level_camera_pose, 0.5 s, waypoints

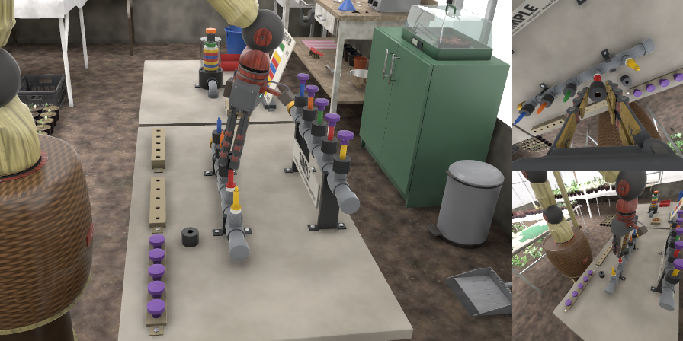R -29 522 1083, -19 98 6, -28 0 -96, 35. Camera 697, 2 46 89, 100 -4 0
R493631521481598506472500404035

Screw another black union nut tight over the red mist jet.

R493640521481598506472500404025
